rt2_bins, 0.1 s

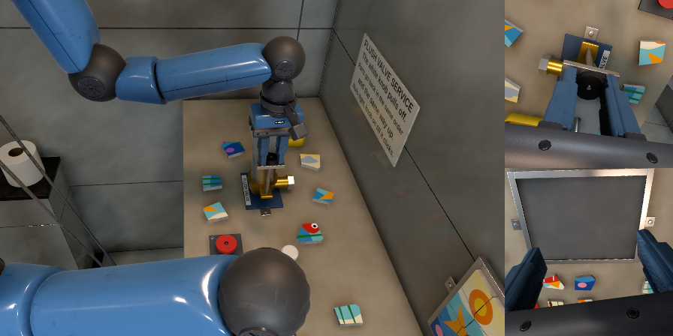R 327 -324 198, 0 0 -100, 0 100 0, 94. L 501 99 166, 0 0 -100, -100 9 0, 27. Base. Camera 253 -473 722, 25 68 -69, 96 -29 6

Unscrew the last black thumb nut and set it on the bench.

0 128 128 128 128 128 128 0 128 128 128 128 128 167 214 128 128 128
